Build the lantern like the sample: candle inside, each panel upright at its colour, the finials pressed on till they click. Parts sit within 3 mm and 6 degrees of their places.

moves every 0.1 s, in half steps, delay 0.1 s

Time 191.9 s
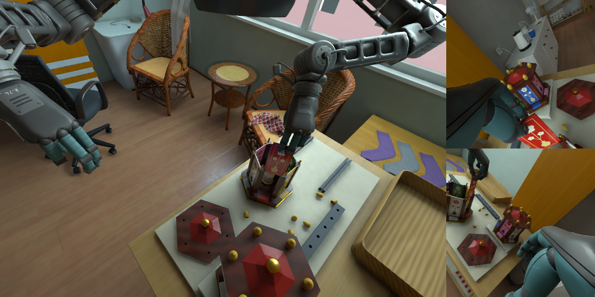C546 R438572312500600500589500454063t515508624i523586625m506586626r490540566e396543405 L546591344499600492521508597000t514461624i525449626m506447624r490457555e638533404

hold
L500526500
L500554500501502502500e495514503
L498566501
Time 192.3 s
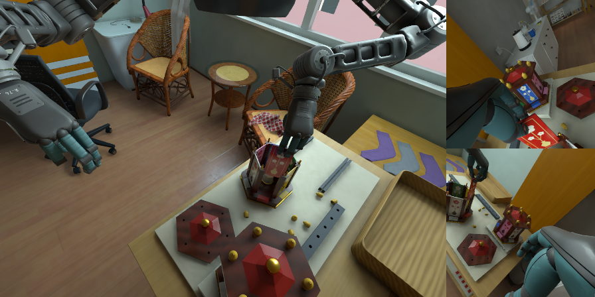C546 R438572312500600500589500454063t515508624i523586625m506586626r490540566e396543405 L546595344498600492521508597000t514461624i525449626m506447624r490457555e637534405

L502562499
L500562500
L501562502
L501564502t504484494i497509497m499508496
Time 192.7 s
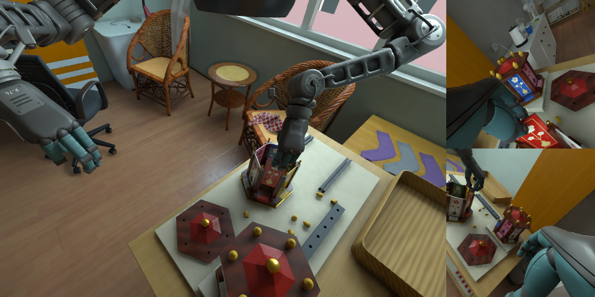C546 R438572312500600500589500454063t515508624i523586625m506586626r490540566e396543405 L546609344498600492521508597000t515461624i525449626m506447624r490457555e635539406

L500560500e485520501
L500548500
L500532500
L501516502
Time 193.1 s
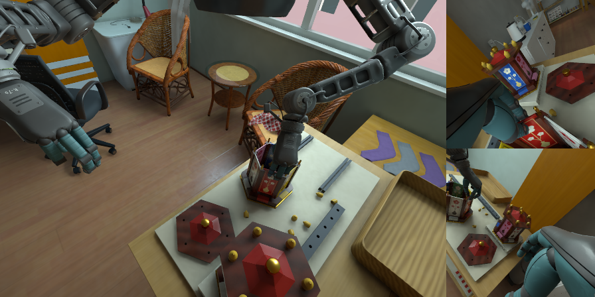C546 R438572312500600500589500454063t515508624i523586625m506586626r490540566e396543405 L546621344498600492521508597000t515461624i524449626m506447624r490457555e632544406

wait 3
L500502500t502491497i499504498m500504498
Lt499500500i500499500m500501500
Lt500502500i500498500m500498500
Lt500503500i501492502m500495500
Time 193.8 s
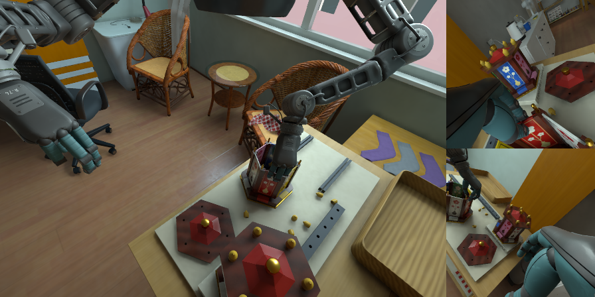C546 R438572312500600500589500454063t515508624i523586625m506586626r490540566e396543405 L546622344498600492521508597000t514463625i524450626m506447624r490457555e632545407

L501504502t501509499i500485500m500488500r500501503
L500498500t501521499i500471498m500480501r500501505
L500474500t501515500i500479498m500484501r500501505
L499446498t500508500i500489499r500501505
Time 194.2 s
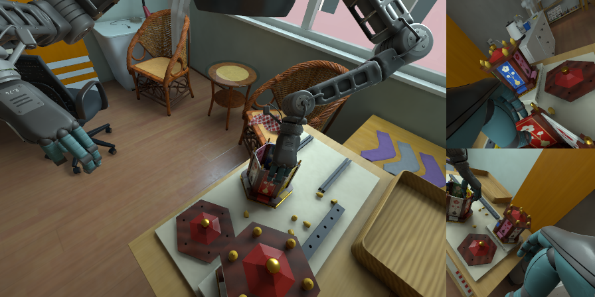C546 R438572312500600500589500454063t515508624i523586625m506586626r490540566e396543405 L546622344498600492521508597032t515477624i524430625m506431625r490458559e632545407

L496424497r500501505
L492414493500502500500i500502500m501499500r500501504e513464485
L481426489502504499500r500501503e501468475
L466446481502506499500
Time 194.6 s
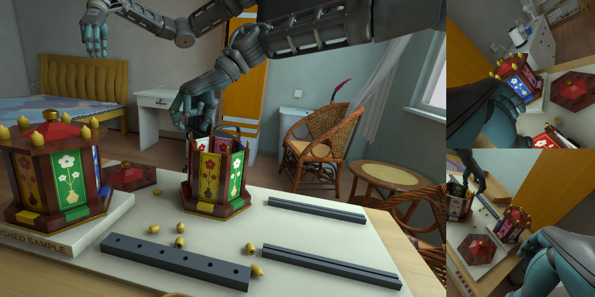C520 R397503457500600500511500401063t515508624i523586625m506586626r490540566e452474543 L483536386492600498593508535041t515481624i524425625m506426625r490459565e584470345

L446482531500506500500
L426516541498508500500
L411542547500508500500e410530539
L403554548500506500500e407532550
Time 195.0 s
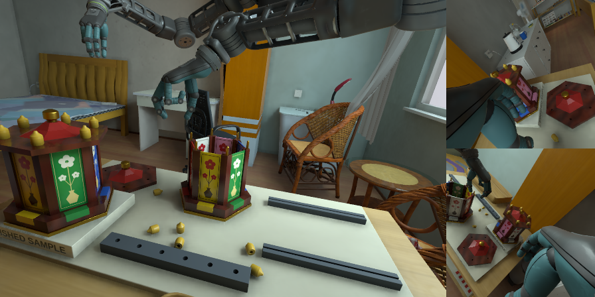C520 R397503457500600500511500401063t515508624i523586625m506586626r490540566e452474543 L470534393493600498595507530040t515481624i524426625m507425625r490460566e573470347

L401556548e407534563
L399556549e408532573
L397556547e411526581
L402558544e418522588
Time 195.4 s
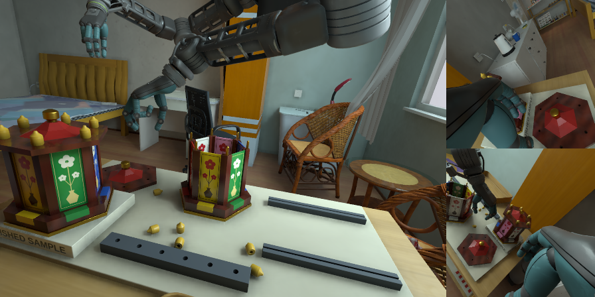C520 R397503457500600500511500401063t515508624i523586625m506586626r490540566e452474543 L448546403493600498596507529040t515481624i524426625m507425625r490460566e552477360

L421570534e434522588
L445582523e453524585
L472580513e473524567
L489564505
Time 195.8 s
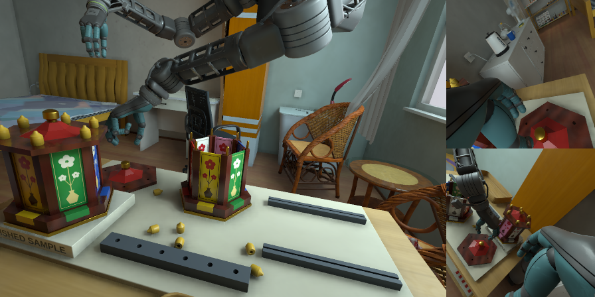C520 R397503457500600500511500401063t515508624i523586625m506586626r490540566e452474543 L432561410494600498596507529040t515481624i524426625m507425625r490460566e537482379

L498538498
L500514498
L500502498498500500500
hold
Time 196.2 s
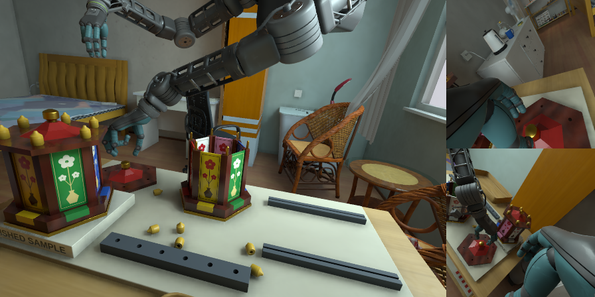C520 R397503457500600500511500401063t515508624i523586625m506586626r490540566e452474543 L431568411493600498596507529040t515481624i524426625m507425625r490460566e536484386

hold
L500512500
L500528500
L500542502
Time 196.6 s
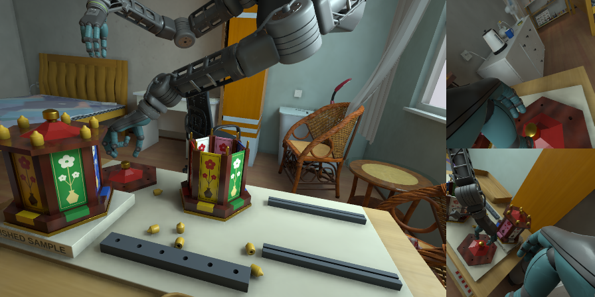C520 R397503457500600500511500401063t515508624i523586625m506586626r490540566e452474543 L431570410493600497596507529040t515481624i524426625m507425625r490460566e535485387

L500546502
L500532502
hold
L500500498
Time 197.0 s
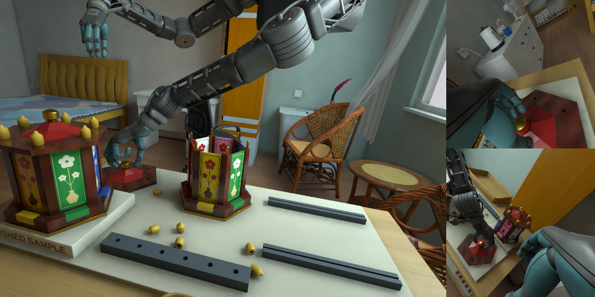C520 R397503457500600500511500401063t515508624i523586625m506586626r490540566e452474543 L431578411493600497596507529040t515481624i524426625m507425625r490460566e534487394

hold
Lt500496500i500504500m500505500
hold
L500502498502500500500t500496500i500504500m500505500
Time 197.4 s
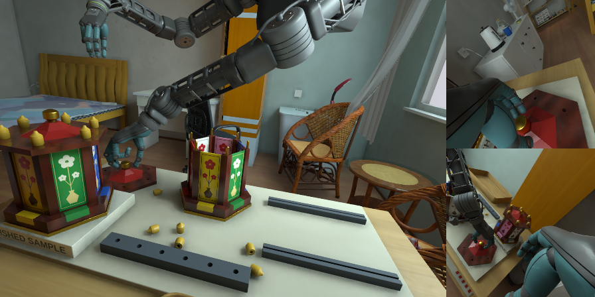C520 R397503457500600500511500401063t515508624i523586625m506586626r490540566e452474543 L431578411493600497596507529036t515479624i524428625m507428625r490460566e534487394

Lt500496500i500504500m500505500
Li500504500m500505500
Lt500497500i500504500m500505500
Lt500497500i500504500m500505500
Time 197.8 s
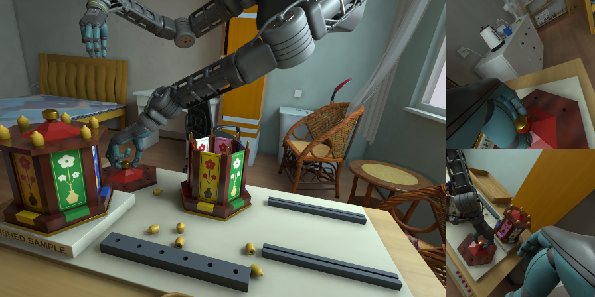C520 R397503457500600500511500401063t515508624i523586625m506586626r490540566e452474543 L431578410493600498596507529026t515475624i524433625m507434625r490460566e534487394

Lt500496500i500504500m499500500
Lt500496500i500504500
Lt500496500i499500500m500499500
Lt500495499i499503499m500505499
Lt501488496i499507498m500509497r500500497
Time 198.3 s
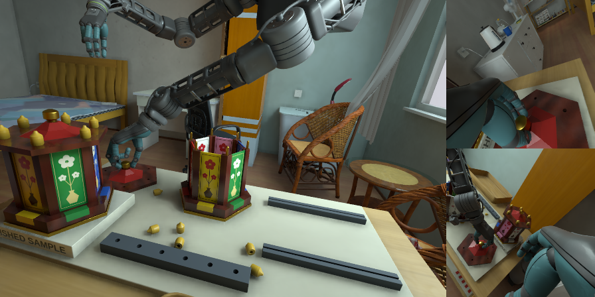C520 R397503457500600500511500401063t515508624i523586625m506586626r490540566e452474543 L431578410493600498596507529021t515471624i524435626m506435626r490460566e534487394

L500498500t502485495i499509497m500510496
L500488500t501488497i499507498m500507498r500500497
L500474500t501487497i499507498m500507498r500500497
L498454498t501485496i499508498m500508497
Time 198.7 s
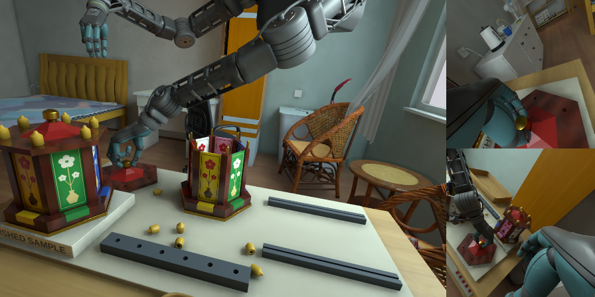C520 R397503457500600500511500401063t515508624i523586625m506586626r490540566e452474543 L432576411493600498596507529019t515471624i524437625m506437625r490460562e535487393

L500434500t501487496i499507498m500507497r500500497e507478448
L504406502r500499497e508468437
L511386506t501485495i498507498e513466433
L525380509t502483495i498508498m499508497r500499498e519466434
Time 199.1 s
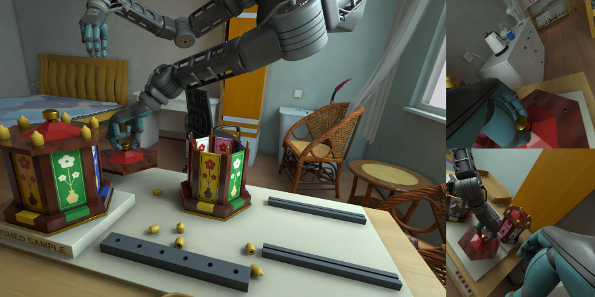C520 R397503457500600500511500401063t515508624i523586625m506586626r490540566e452474543 L432560411493600498596508529018t515471624i524437625m507437625r490459559e536483382

L541384511t502481494i498509497m499509496r500499498e525468435
L565398510e537472434
L586416503i499510497r500499499e551478434
L604438491r500499499e567484434
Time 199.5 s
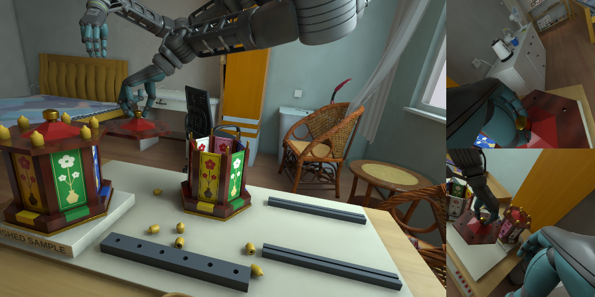C520 R397503457500600500511500401063t515508624i523586625m506586626r490540566e452474543 L444537413493600498596508528018t515470624i524437625m506438625r490458556e542476368

L613456480e581488436
L619470469e593486437
L618478459e600480440
L615484450e610474446
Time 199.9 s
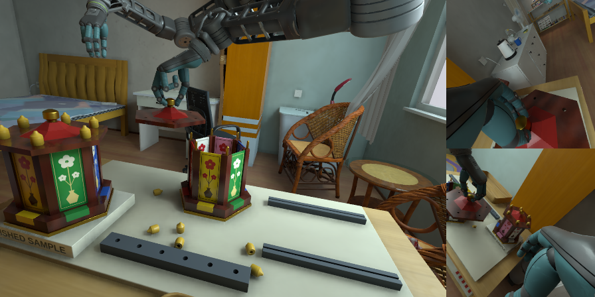C520 R397503457500600500511500401063t515508624i523586625m506586626r490540566e452474543 L468528408493600498596508528018t515470624i524438625m506438625r490457556e559473354

L612490444500502498500e619468453
L607494439e622462463
L596500440e614458472
L570510455e584468487
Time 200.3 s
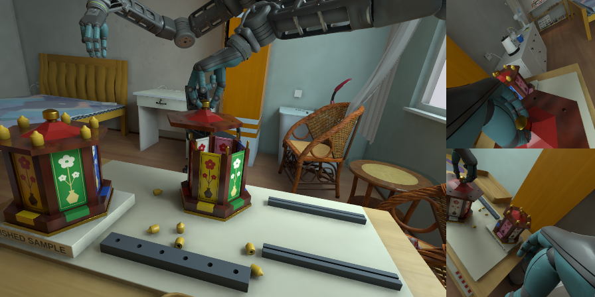C520 R397503457500600500511500401063t515508624i523586625m506586626r490540566e452474543 L492526395493600498596507528018t515470624i524438625m506438625r490457556e584466343

L542518471e553484497
L518514486e522494501
Le506498501
hold
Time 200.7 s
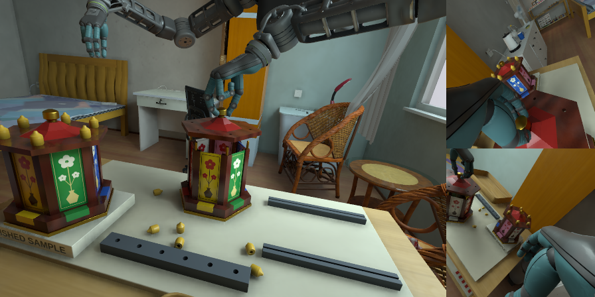C520 R397503457500600500511500401063t515508624i523586625m506586626r490540566e452474543 L500529390493600498596507528018t515470624i524438625m506438625r490457556e598462342

L498500500
L500502500
L498512500500502500500
L496522498502506500500
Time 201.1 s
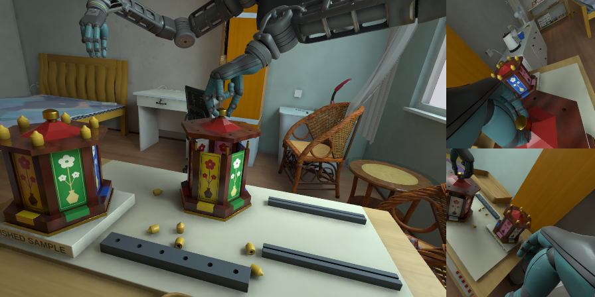C520 R397503457500600500511500401063t515508624i523586625m506586626r490540566e452474543 L500529390493600498596507527018t515470624i524438625m506438625r490457556e598462342

L498518498
hold
hold
hold
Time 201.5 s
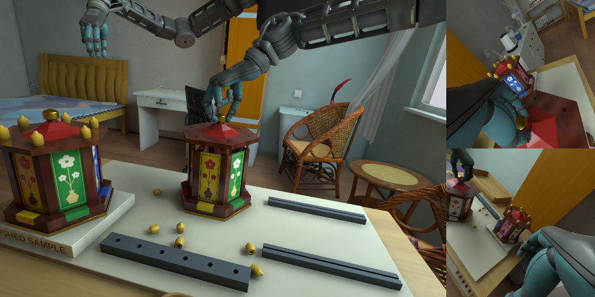C520 R397503457500600500511500401063t515508624i523586625m506586626r490540566e452474543 L500533389493600499597507525018t515470624i524438625m506438625r490457556e598463342

hold
L500500500500500502500
L500506502
L500512502
L498516500
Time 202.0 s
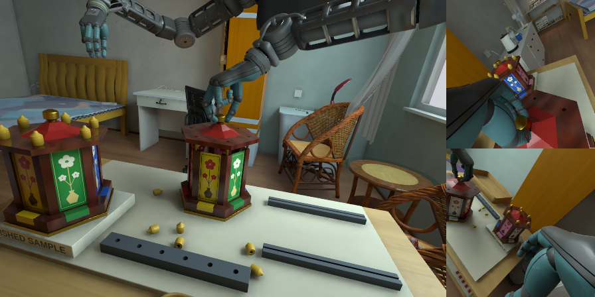C520 R397503457500600500511500401063t515508624i523586625m506586626r490540566e452474543 L500533389492600499596508525018t515470624i524438625m506438625r490457556e598463342

L500516500
L500516500
L500516500
hold
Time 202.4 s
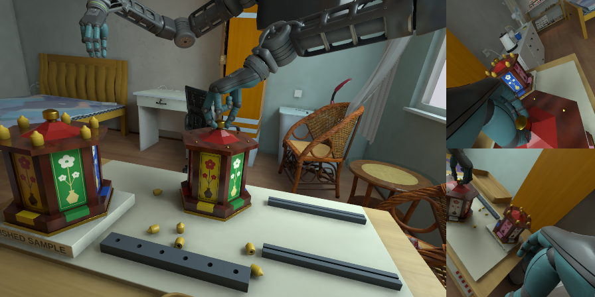C520 R397503457500600500511500401063t515508624i523586625m506586626r490540566e452474543 L500537389492600499596508525018t515470624i524438625m506438625r490457556e598465343

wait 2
L500502500t501490498i499505499m500504499
Lt500499500i500501500m500501500
Lt500502500i500498500m500498500
L500502500t500504500i500496500m500496500
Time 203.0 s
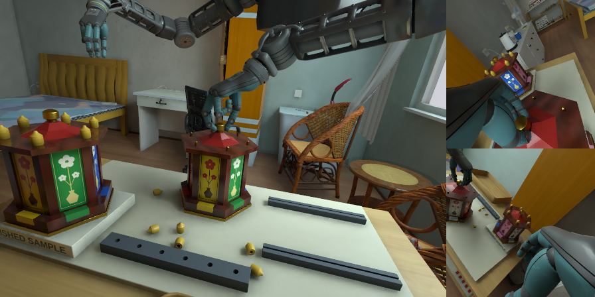C520 R397503457500600500511500401063t515508624i523586625m506586626r490540566e452474543 L499538389492600499596508525020t515472624i525437626m506437626r490457556e598465343

Lt500510500i500489500m500489500r500501502
Lt500510500i499489500m500489500r500502506
Lt500505500i499493500m500493500r500502508
L500498500r500502506
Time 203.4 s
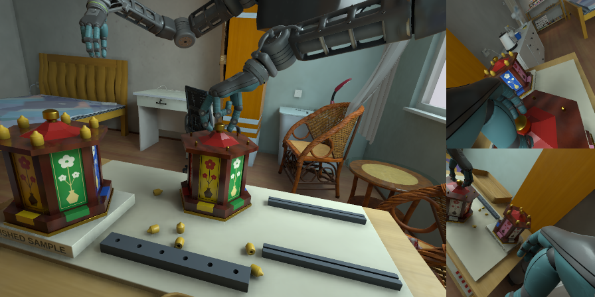C520 R397503457500600500511500401063t515508624i523586625m506586626r490540566e452474543 L499538389492600499596508525040t515481624i524426626m506426626r490459560e598466343

L500486500r500501504
L500474500
L500468500r500500502
L500470498e499482492
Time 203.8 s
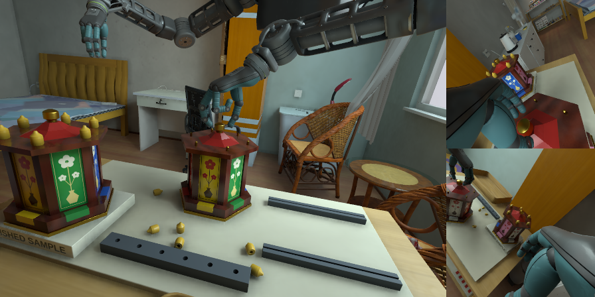C520 R397503457500600500511500401063t515508624i523586625m506586626r490540566e452474543 L500535390492600499597508525041t515481624i524425626m506425626r490460565e598465343

L500480498
hold
L500500502
hold
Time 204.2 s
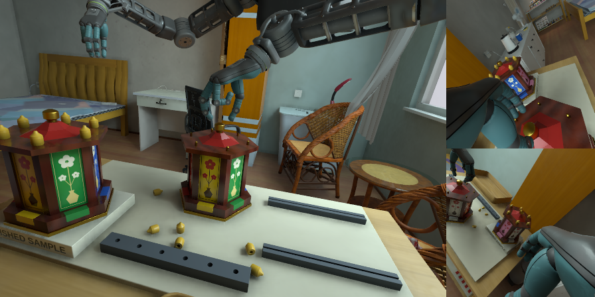C520 R397503457500600500511500401063t515508624i523586625m506586626r490540566e452474543 L500531389492600499596508525041t515481624i524425626m506425626r490460566e598462342

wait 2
Lt500501500i500499500m500501499
Lt500507501i499491501m500510495
Lt500518501i496480501m499522480
Lt500526500i495474499m500528461
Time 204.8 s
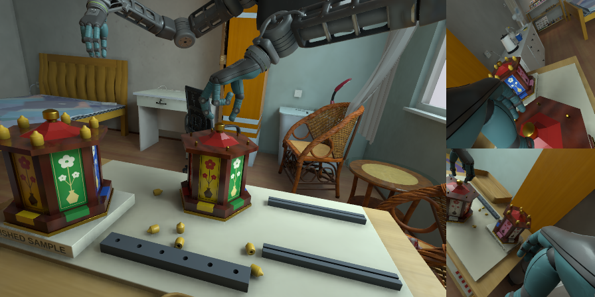C520 R397503457500600500511500401063t515508624i523586625m506586626r490540566e452474543 L500531390492600499596508525044t515485625i523420626m506432622r490460566e598462342

Lt500524498i494479497m501519457
Li495489497m501507473
hold
Lm500500497
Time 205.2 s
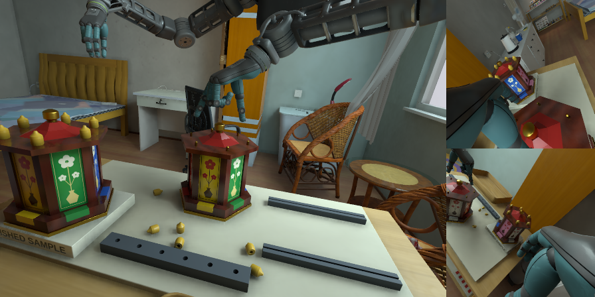C520 R397503457500600500511500401063t515508624i523586625m506586626r490540566e452474543 L500531390492600499596508525071t515511623i516395624m506456577r490460566e598462342

hold
L497494496500502500500t500484501i500511501
L490484487502506500500
L481476473506510499500t500486501i500513501
L475472458508512499500t500488500i500513500
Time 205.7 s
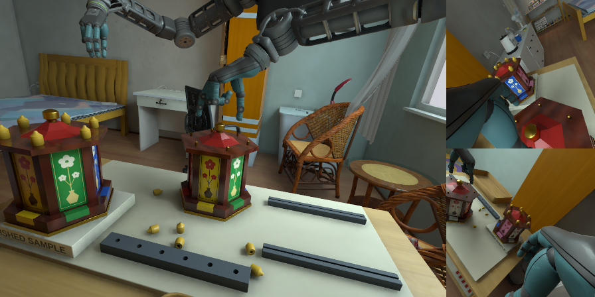C520 R397503457500600500511500401063t515508624i523586625m506586626r490540566e452474543 L499530388492600499597508523055t515500624i515404625m506456575r490460566e598461341

L468476448508514499500t500487500i500513500
L465484441508516499500t500488500i500512500
L464498437508518499500t500489500i500512500
L466514433508518499500t500491500i500512500
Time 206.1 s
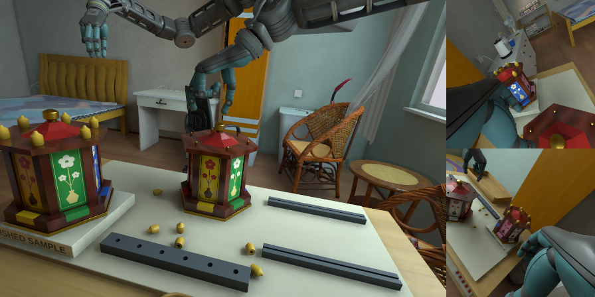C520 R397503457500600500511500401063t515508624i523586625m506586626r490540566e452474543 L492525378494600506599505513032t515485625i515419625m506456575r490460566e599454339

L470528436510518499500t500492500i500510500
L476542438510516499500t500498499i500505499m500500499
L479554445508516497500t500498500i499503500
L482562449506514497500t500495499i500505499e458508501
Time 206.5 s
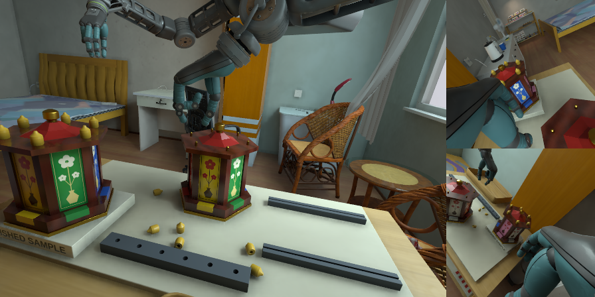C520 R397503457500600500511500401063t515508624i523586625m506586626r490540566e452474543 L485530365496599514600504500017t515476624i516432625m506456575r490460566e594452338

L486566456506512499500t501488497i501512497m500500497r500500497
L491570461504512499500t500497500i500503500m500500501r501500500
L494574467504512499500t499503501i499496501m500500501r500500501
L494576471504512499500t499506502i499493502
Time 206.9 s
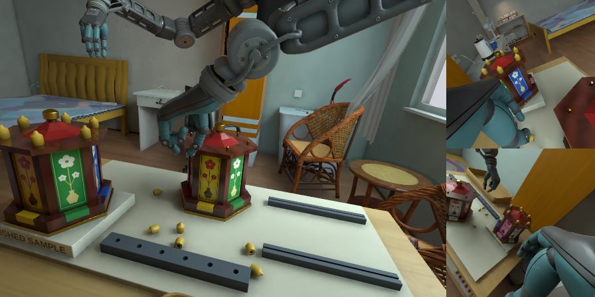C520 R397503457500600500511500401063t515508624i523586625m506586626r490540566e451474543 L482545355500598519600502490005t516468623i516440623m506456572r490460564e586456339

L495576473504512499500
L499578478504510499500
L500576484502510498500
L501570490502508498500
